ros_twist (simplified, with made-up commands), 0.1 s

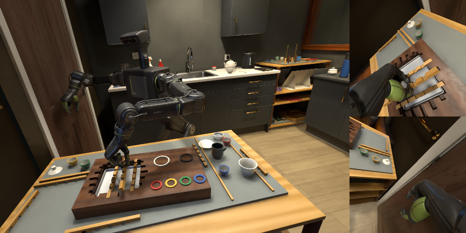R 431 -251 195, 0 0 -100, 98 18 0, 16, tips 15 25 124, 15 69 126, 6 43 74, -10 40 66, -21 39 60. L 516 351 108, -17 19 -97, -72 64 25, 0, tips 16 -36 125, 16 -59 126, 6 -45 64, -10 -42 57, -22 -41 52. Base. Camera 815 878 536, -71 -59 -39, -61 79 -7

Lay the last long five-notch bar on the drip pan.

right_twist: {linear: {x: -0.001, y: -0.004, z: 0.000}, angular: {x: 0.00, y: 0.00, z: 0.00}}
right_gripper: {position: 0.016}
right_thumb: {thumb_x: 0.000, thumb_y: 0.000, thumb_z: 0.000}
right_index: {index_x: 0.000, index_y: 0.000, index_z: 0.000}
right_middle: {middle_x: 0.000, middle_y: 0.000, middle_z: 0.000}
right_ring: {ring_x: 0.000, ring_y: 0.000, ring_z: 0.000}
right_little: {little_x: 0.000, little_y: 0.000, little_z: 0.000}
left_twist: {linear: {x: 0.018, y: -0.036, z: -0.045}, angular: {x: -0.02, y: 0.06, z: -0.17}}
left_gripper: {position: 0.000}
left_thumb: {thumb_x: 0.000, thumb_y: 0.000, thumb_z: 0.000}
left_index: {index_x: 0.000, index_y: 0.000, index_z: 0.000}
left_middle: {middle_x: 0.000, middle_y: 0.000, middle_z: 0.000}
left_ring: {ring_x: 0.000, ring_y: 0.000, ring_z: 0.000}
left_little: {little_x: 0.000, little_y: 0.000, little_z: 0.000}
cmd_vel: {linear: {x: 0.000, y: 0.000}, angular: {z: 0.00}}
